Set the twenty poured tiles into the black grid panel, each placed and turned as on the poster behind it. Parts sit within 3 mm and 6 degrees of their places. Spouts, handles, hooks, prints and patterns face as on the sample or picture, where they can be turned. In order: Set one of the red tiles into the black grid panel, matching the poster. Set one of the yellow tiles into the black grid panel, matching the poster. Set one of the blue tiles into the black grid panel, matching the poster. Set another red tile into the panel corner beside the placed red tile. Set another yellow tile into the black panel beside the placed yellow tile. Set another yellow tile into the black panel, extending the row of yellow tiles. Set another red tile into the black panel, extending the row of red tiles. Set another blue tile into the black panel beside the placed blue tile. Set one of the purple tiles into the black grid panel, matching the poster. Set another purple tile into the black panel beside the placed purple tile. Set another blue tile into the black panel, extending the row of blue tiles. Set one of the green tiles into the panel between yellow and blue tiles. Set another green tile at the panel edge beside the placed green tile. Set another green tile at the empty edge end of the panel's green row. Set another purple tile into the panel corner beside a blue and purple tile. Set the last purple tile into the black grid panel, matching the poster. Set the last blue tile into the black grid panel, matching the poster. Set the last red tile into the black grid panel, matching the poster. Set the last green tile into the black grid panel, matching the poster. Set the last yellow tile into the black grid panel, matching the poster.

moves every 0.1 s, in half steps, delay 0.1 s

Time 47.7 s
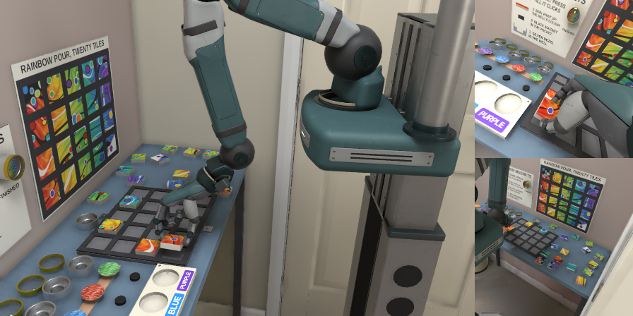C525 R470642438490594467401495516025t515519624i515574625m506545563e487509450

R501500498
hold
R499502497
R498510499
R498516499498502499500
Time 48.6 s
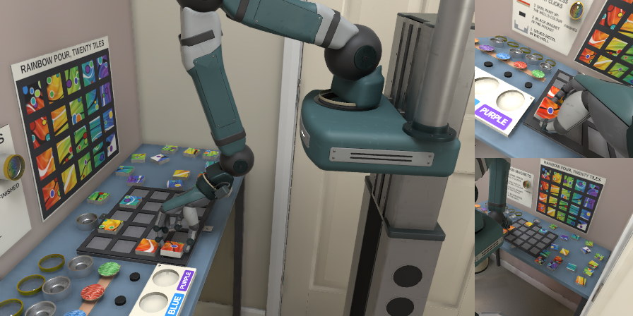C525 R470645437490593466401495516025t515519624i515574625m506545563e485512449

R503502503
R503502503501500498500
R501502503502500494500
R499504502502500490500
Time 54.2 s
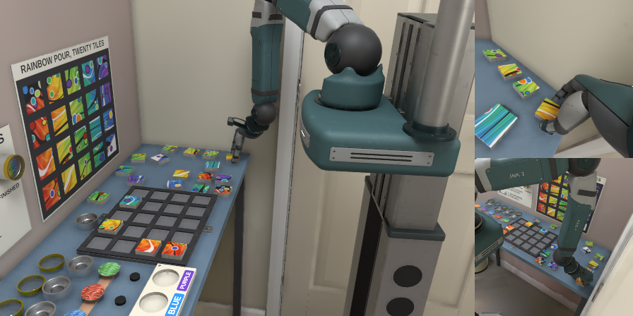C525 R499649569467594497492500600027t515518624i515576625m506544574e524512538

Rt500502500i500497500
Rt501506499i501493499m500500497
Rt501510498i501490498
R498500499500492494500m500500497
R497498501502484488500t501511498i501489498m500500497
R497498501504480484500t501511499m500500497
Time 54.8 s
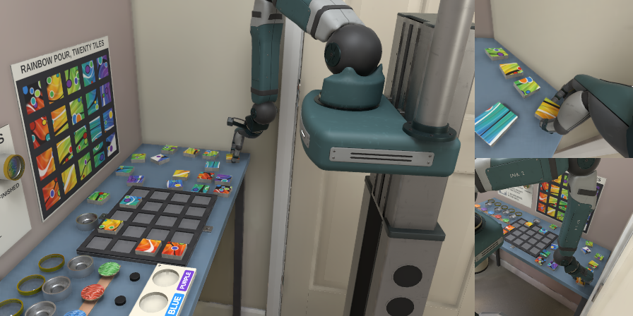C525 R499649569470595496488500599025t515519624i515574625m507544571e524512538

R497496501503482486500m500500497
R498482499501488492500m500500497
R499466497499494496500
R492454487499488491500t500511498m500500497
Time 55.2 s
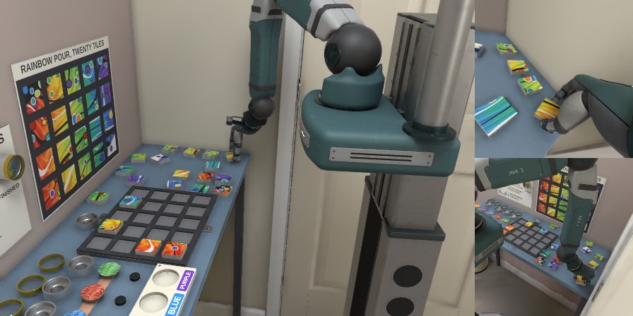C525 R499646569479598495477500597025t515519624i515574625m507544568e524509537

R482448472500474483500
R470452455499456472500m500500497
R459462436498440465500
R454470428499430461500
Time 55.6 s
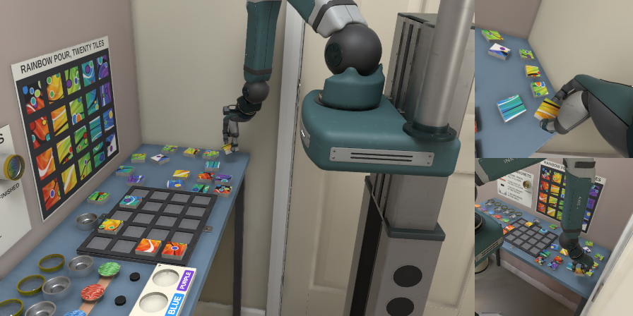C525 R495636562496600492454505589025t515519624i515574625m507544564e524497529

R455476424499426461500m500501498
R455482424498424463500
R454488422498424465500
R455490420499422468500
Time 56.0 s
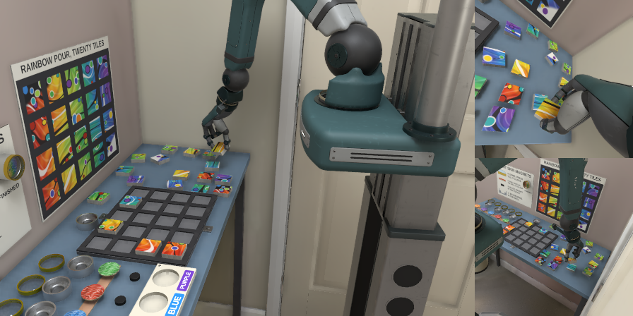C525 R487631547527596498418524552025t515519624i515574625m507545562e518489518

R457492420498420470500
R458494421498420471500
R461496420497420473500
R463498421496420475500
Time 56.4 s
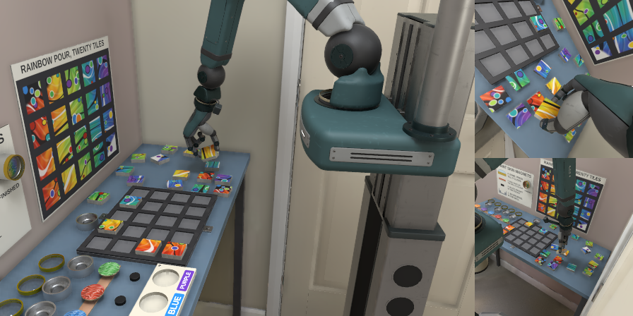C525 R479629531543588519410544498025t515519624i515574625m507545562e510488507

R463498421496420475500
R465500421496420477500
R469500423496418477500
R470502423493418478500
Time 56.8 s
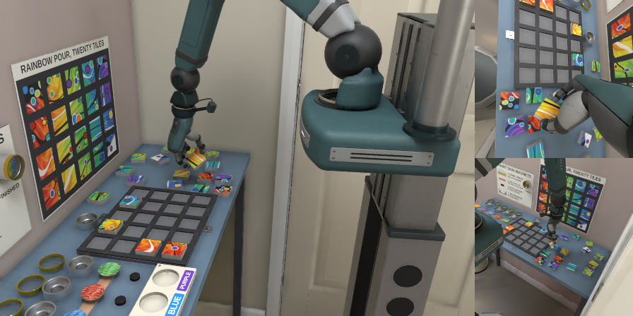C525 R472628515539581543437558448025t515519624i515574625m507545562e503489497

R472502426493420478500
R471502428491420478500
R473502428489420479500
R472502430489420479500
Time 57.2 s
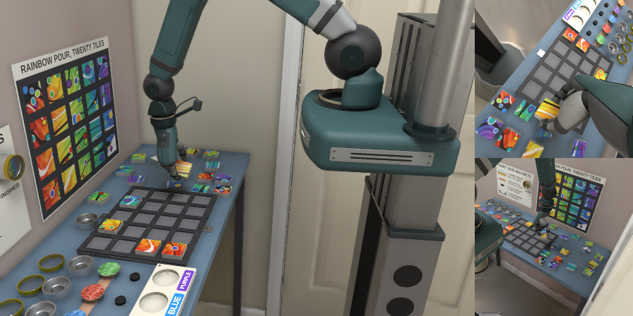C525 R464628499521579557489560421025t515519624i515574625m507545562e496492485

R471504432487422478500
R470506431485422477500
R470508431483422477500
R469510433479422475500
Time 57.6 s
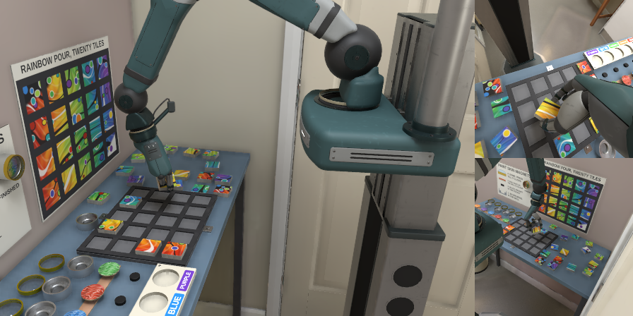C525 R457630483500584554546548425025t515519624i515574625m507545562e490498474

R467512433477424475500
R465516432475426474500
R463520431474428473500
R465526438475436476500
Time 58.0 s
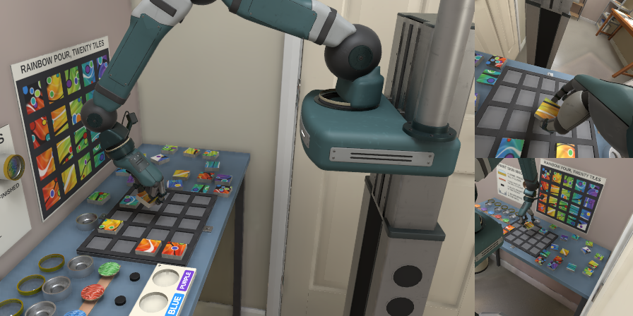C525 R449633468492593536588524459025t515519624i515574625m507545562e484509464

R470530447478448479500
R479534463482464485500
R487534478488478491500
R493522491495490496500
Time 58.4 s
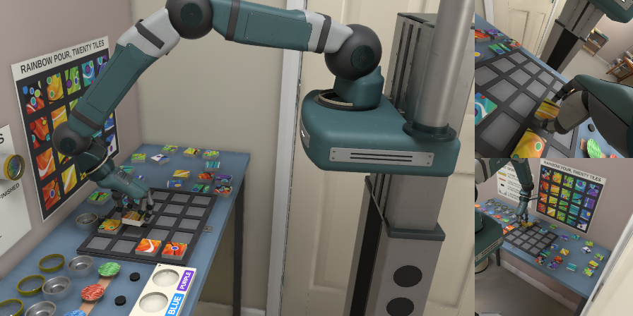C525 R444640457496598519599506489025t515519624i515574625m507545562e480524456

hold
hold
hold
hold
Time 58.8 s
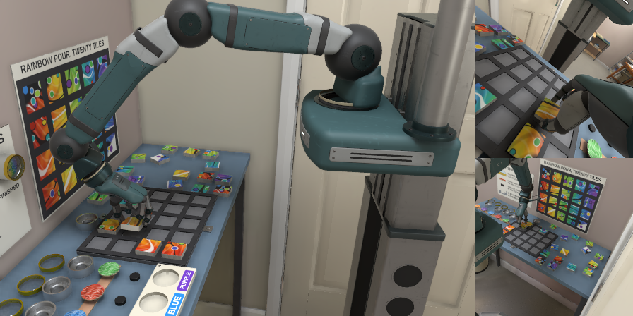C525 R443642456496598517600505492025t515519624i515574625m507545562e479528455

R498508499
R496516499502502501500
R498518499
R500514500
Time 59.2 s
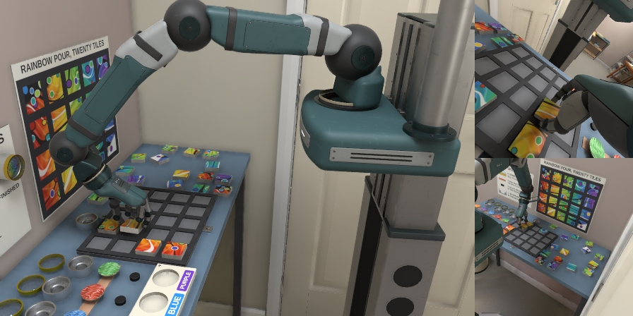C525 R442644456496598518599505491025t515519624i515574625m507545562e479530455

R502508501
R501504503
R503502503t502511498
R503502503501500498500
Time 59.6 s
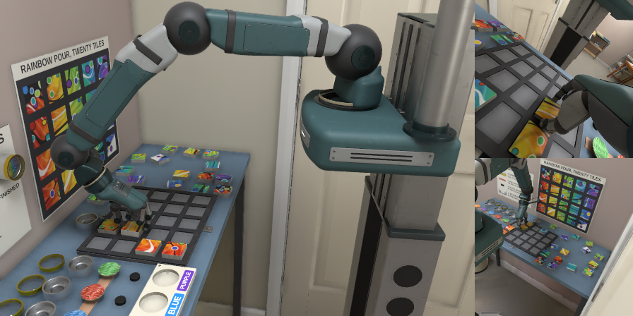C525 R443646456496598518599505491025t515519624i515574625m507545562e479531455

R501502503501500492500
R499504502502500490500
R500506500
R500502500501500498500
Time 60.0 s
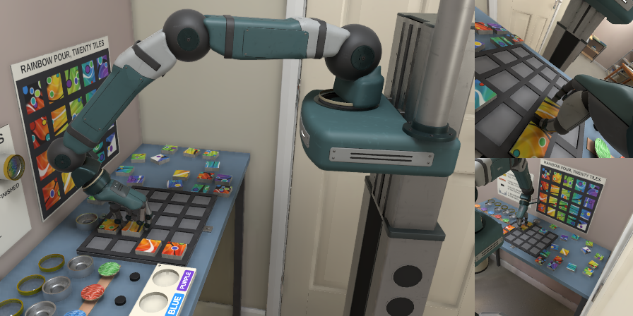C525 R443646456501598519600500491025t515519624i515574625m507545562e478535456

hold
hold
R502500501t501508499i501493499
R502498501t500503500i500498500
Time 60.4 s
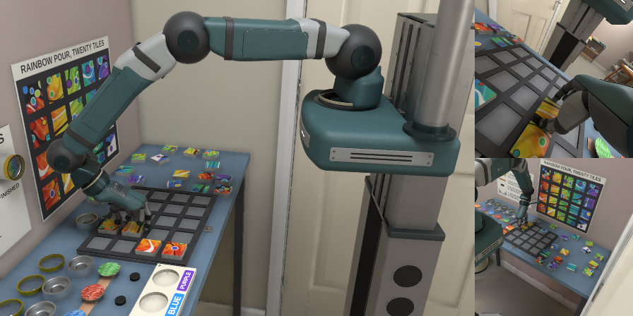C525 R443646456502598519600500491026t515518624i515574625m507545562e478536455

Rt500499500i500501500
Rt500497500i500503500
Ri500503500
hold
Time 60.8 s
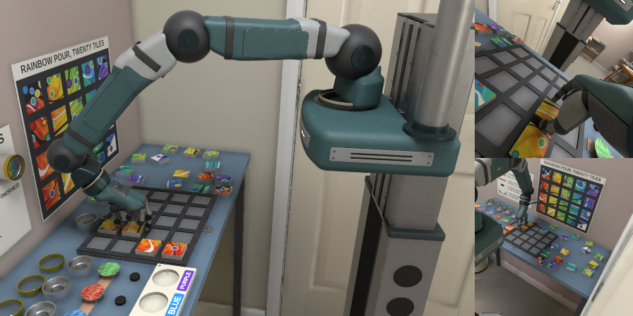C525 R443646456502598519600500491029t515516624i515576625m507545562e478535455

hold
hold
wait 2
R500494500
R500488500
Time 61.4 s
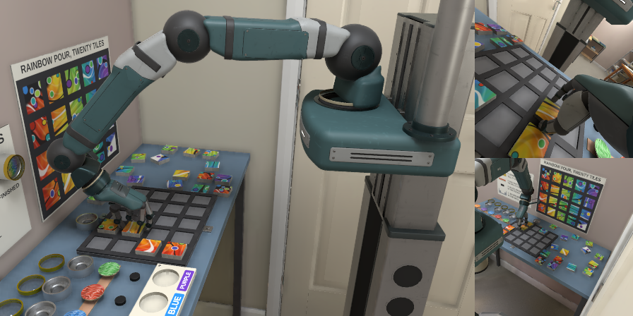C525 R443646456502598519600500491031t515515624i515577625m507545562e478535455

R500480500m500499502
R501470503502502501500i500501500m500499506
R503460516504510506500
R505454532509520512500m500500506
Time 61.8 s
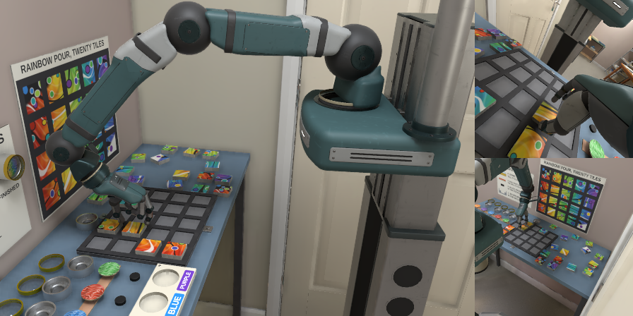C525 R443639457500598520599502488030t515515624i515578625m507544567e479528456

R512458555514536520500m500500506
R515464576520552526500m500500506
R516472585521560529500
R515480586521564531500
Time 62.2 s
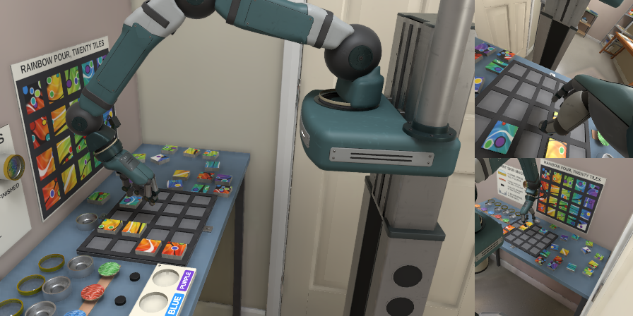C525 R446632470493594532590520461031t515515624i515578625m507544573e482515463

R515486586521566531500
R514488586519568530500
R512490585518568528500
R512492585516568527500
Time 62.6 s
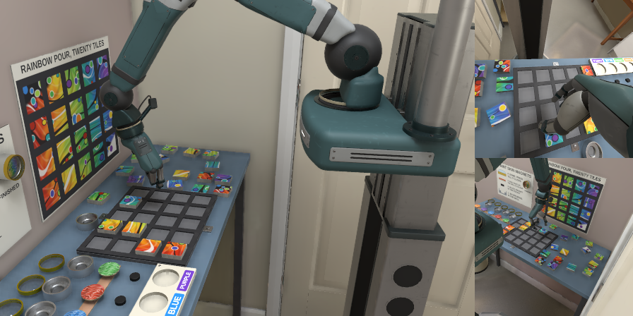C525 R449629490493586550553546429031t515515624i515578625m507544574e488503475

R511496587513568528500
R509498586513570528500
R509498586511570528500
R509500586509568529500
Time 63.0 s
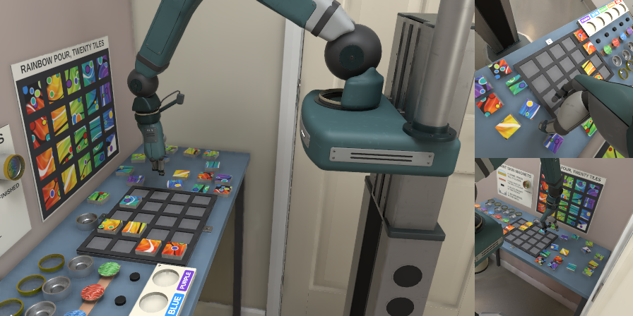C525 R452628512507580559494560420031t515515624i515578625m507544574e494496490

R510500589509568529500
R511502591506570530500
R511504593506570530500
R511506593505568532500
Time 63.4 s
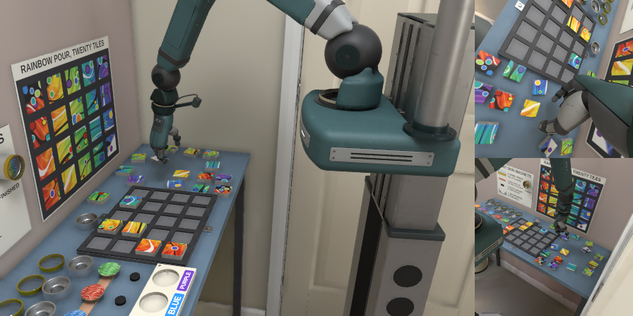C525 R455628529519580557448558437031t515515624i515578625m507544574e499495498

R513508594505566534500
R513508594502566535500
R514510597502566535500
R516514597502564537500
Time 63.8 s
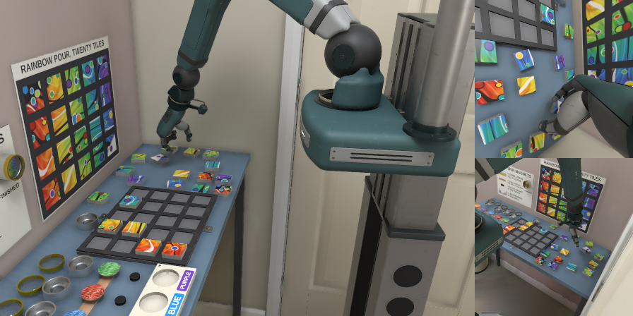C525 R457630549526584547412541475031t515515624i515578625m507544574e503496508

R516520597501562539500
R517526593501558539500
R516532585502550537500
R513536571501540532500
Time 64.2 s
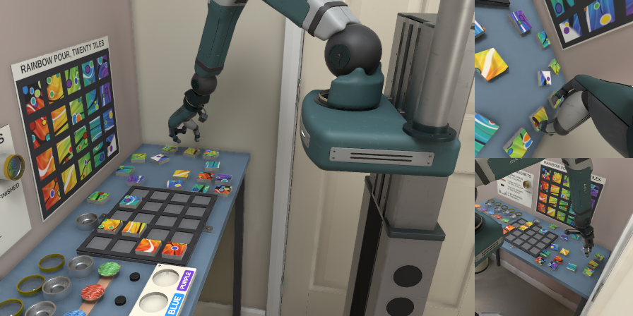C525 R461635569520591537403514518031t515515624i515578625m507544574e507502519

R511540546501526522500
R506538525502514513500
R502524511
hold
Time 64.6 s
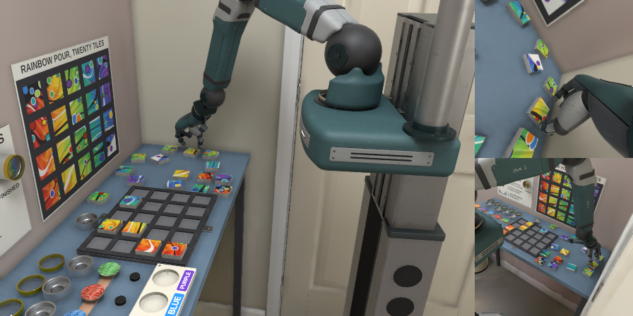C525 R462643578513593534407500536031t515515624i515578625m507544574e508511526

R503500499500500500500
hold
R500502500t500499500i500502500
R498514499
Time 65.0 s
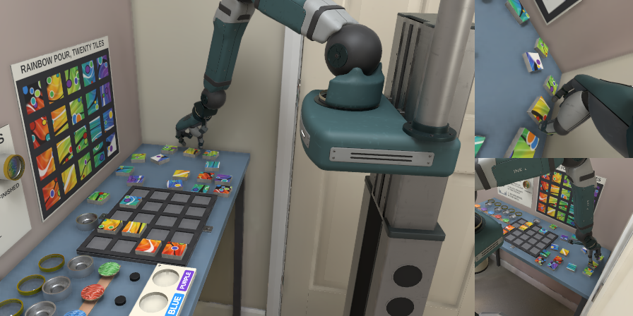C525 R463643578513593534407500536031t515515624i515578625m507544574e508512527

R498524499
R498524499
R500520500
R500512500
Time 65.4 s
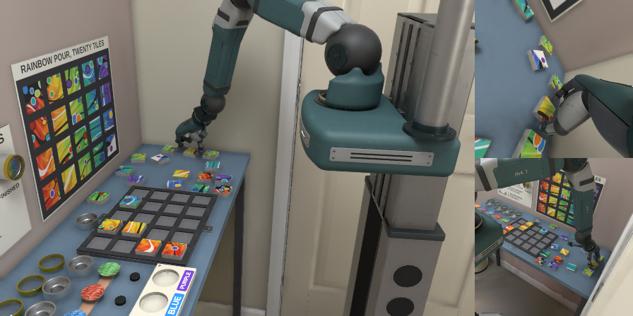C525 R462648578513593534407500536032t515514624i515580625m507544574e507516528

hold
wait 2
Rt500505500i500495500
hold
Rt500505500i500495500
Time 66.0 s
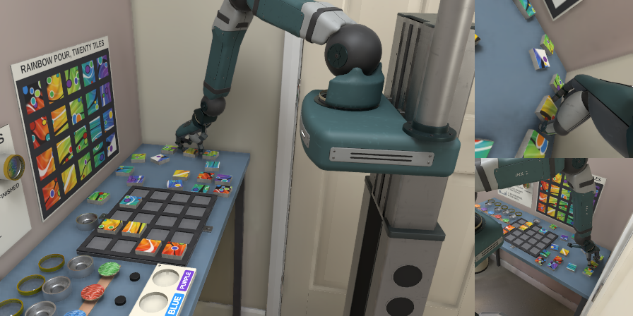C525 R462649578513593534407500536031t515515624i515579625m507544574e507517528

Rt500504500i500495500
Rt500502500i500498500
Rt500506499i500494499m500500498
Rt501510498i501490498m500500497
hold
R500498500495508502500t500511498i501489498m500500497
R501498503485520507500m500500497
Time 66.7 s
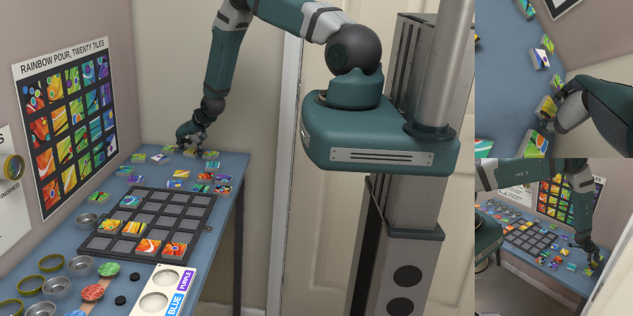C525 R462649578513593534407500536025t515519624i515574625m507544572e507517528

R502498507474534514500m500500497
R501498509467548520500t501511499m500500497
R504498508466556524500
R506500506469558527500m500500497
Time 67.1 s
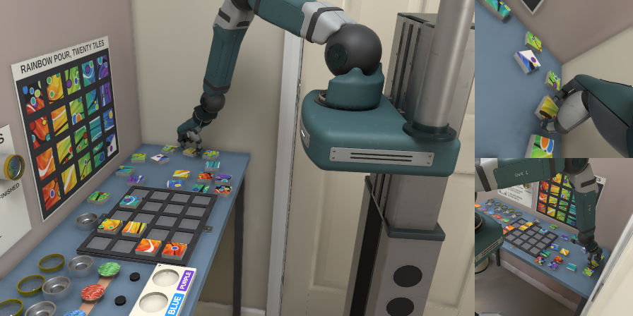C525 R462648578510598515418500558025t514519624i515574625m507544568e508517529

R507500505474558531500
R508502503477556534500m500500497
R508502503481552534500
R506502502485542529500
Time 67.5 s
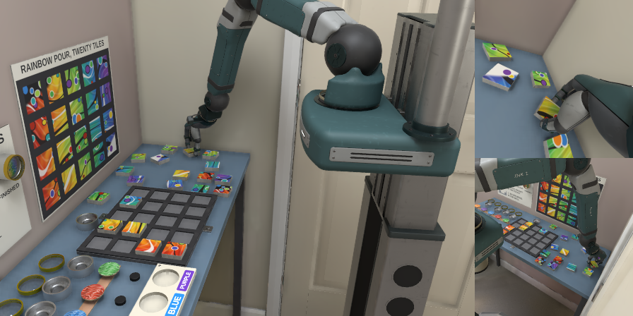C525 R463648579485599493454499589025t515519624i515574625m507544565e511517531

R504492501491528520500m500501498
R502476501
R500462487499500502500
R498456470502494501500
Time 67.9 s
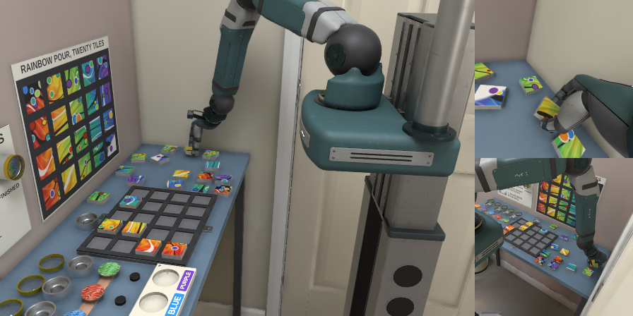C525 R463646579471595491470500595025t515519624i515574625m507545563e511515531

R498458440503490499500
R495464409501484498500
R494472387501480496500
R493478378503476497500
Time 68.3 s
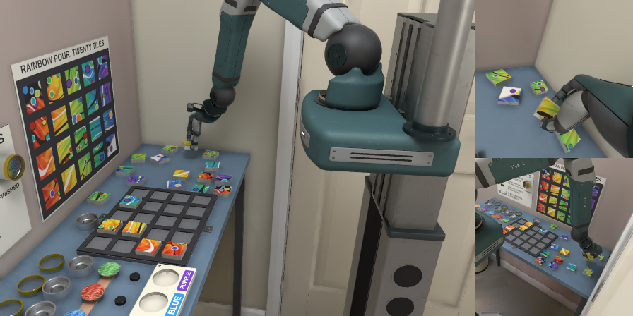C525 R463637567472596490463499593025t515519624i515574625m507545562e511505525

R492484376503474497500
R491490373501474498500
R490494371501472498500
R490494371503470499500
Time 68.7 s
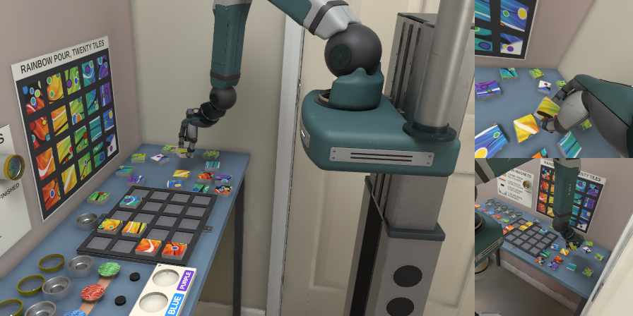C525 R462634541476596487447498585025t515519624i515574625m507545562e506498514

R491496371503468499500
R491498371503466499500
R490502369503466499500
R490504369501464498500
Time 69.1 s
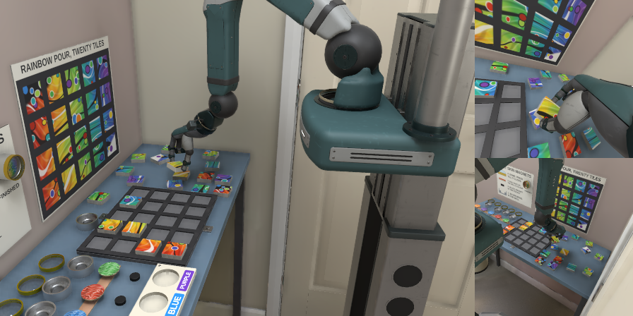C525 R461632514481597485428497570025t515519624i515574625m507545562e500495501

R490506371503464499500
R491506371502462501500
R492510369502462501500
R492514369502462501500
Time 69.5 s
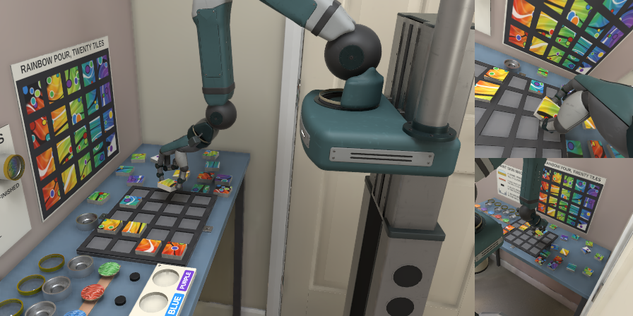C525 R459633487486598483412496548025t515519624i515574625m507545562e493496485

R493518378502464501500
R494522394502468501500
R494526417500476500500
R497530444500484500500
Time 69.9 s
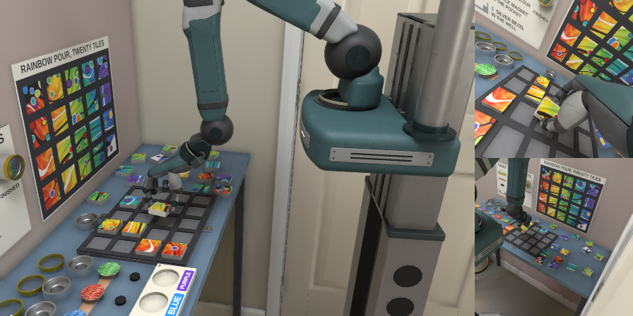C525 R458637462490598482403495523025t515519624i515574625m507545562e489500469

R500524466500492500500
hold
Rt500511498
R501500498500500500500
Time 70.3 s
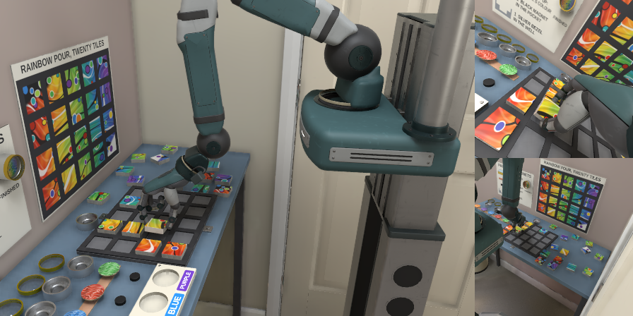C525 R457642454492598482401495516025t515519624i515574625m507545562e487504463

hold
R498506499498502499500
R498514499496504501500
R500516500
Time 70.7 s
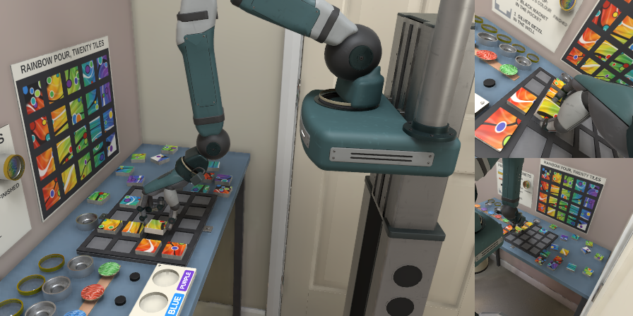C525 R457643454492598481402495517025t515519624i515574625m507545562e486505463

R498514499497502501500
R499510502
R503506503
R503502503500500500500
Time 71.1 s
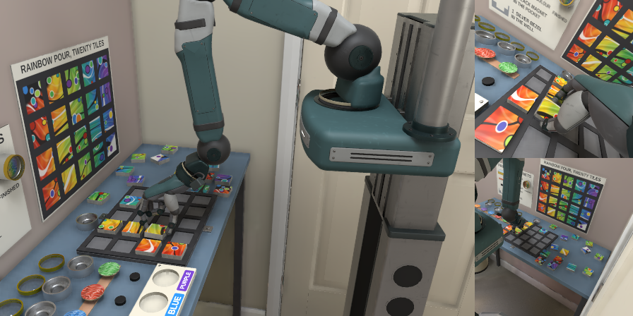C525 R457645454491597480402495518025t515519624i515574625m507545562e485508462

R503502503501500498500
R503502503499500496500
R499504502501500492500
R500504500501500492500
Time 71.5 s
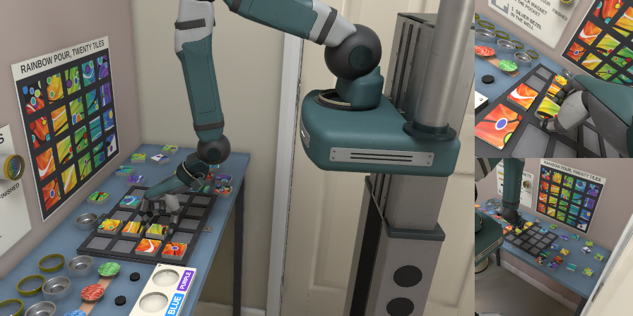C525 R458646455493598480402497519025t515519624i515574625m507545562e485508463

R500502500
hold
hold
R500500500t500505499i501495499
R500498500t499500500i500499500
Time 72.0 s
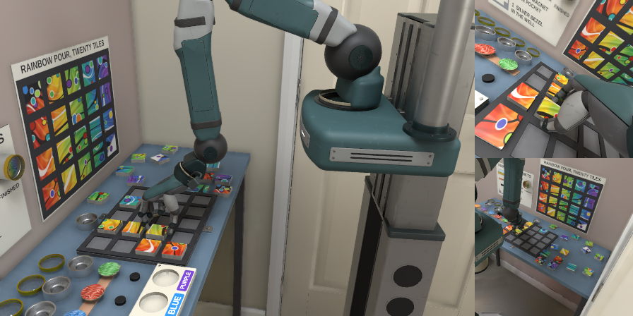C525 R458646455496598480402499519025t515519624i515574625m507545562e485507463

Rt500498500i500502500
Rt500497500i500503500
hold
hold
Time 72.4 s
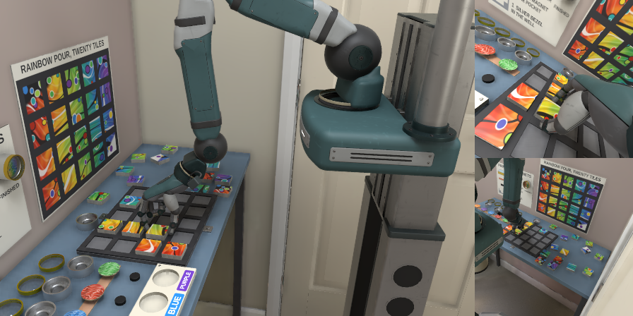C525 R458646455496598480402500519029t514516624i515577625m507545562e485507463

Rt500499500m500500501
R500494500m500499503
R500482500t501499500m500499506
R503468510498504499500m500500506
R508460526496512499500m500500506
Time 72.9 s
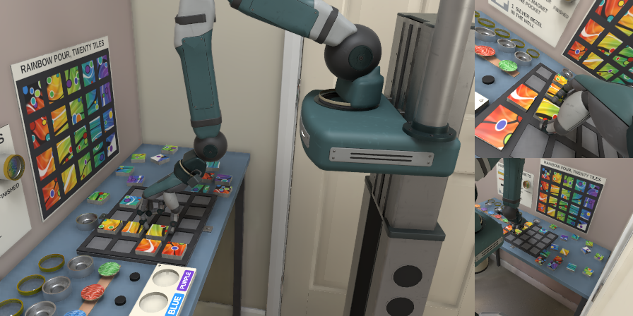C525 R458644455496598480402500519030t514516624i515578625m507544565e486505463

R513460552493522502500m500500506
R523466583490534503500
R530474605488546504500
R533482614487552508500m500500502
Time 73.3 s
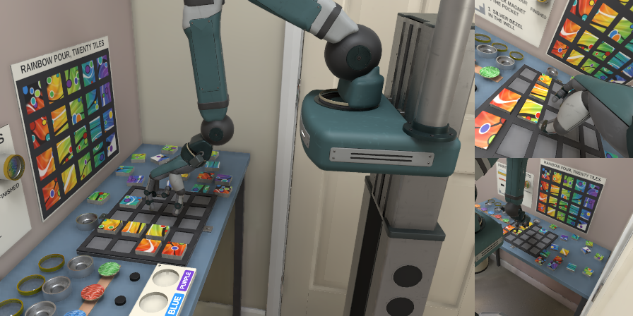C525 R461636465491597477406500535030t515515624i515578625m507544573e490498471

R534490619487554508500
R535496619488554510500
R537502622490554511500
R539506622489554513500
